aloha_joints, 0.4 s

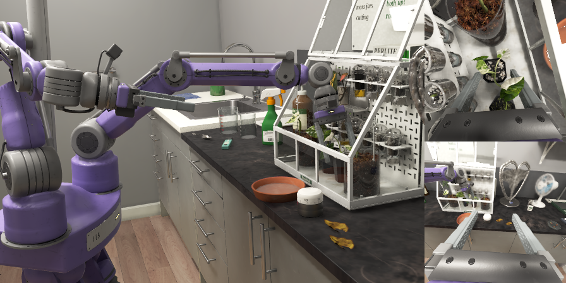R joints 42 -27 102 80 69 92, 385 -241 1200, 87 44 -25, 45 -89 -2, 80. L joints 4 52 89 15 73 96, 728 169 970, 23 -23 -95, -95 -24 -17, 70. Torso joints 321. Camera 630 -1161 1340, -20 95 -23, 98 19 -7
[0.069, 0.906, 1.546, 0.267, 1.270, 1.676, 0.88, 0.735, -0.478, 1.781, 1.390, 1.200, 1.613, 1.00, 0.321]

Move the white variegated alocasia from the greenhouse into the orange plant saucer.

[0.066, 0.927, 1.553, 0.266, 1.269, 1.679, 0.88, 0.735, -0.477, 1.782, 1.391, 1.200, 1.613, 1.00, 0.321]
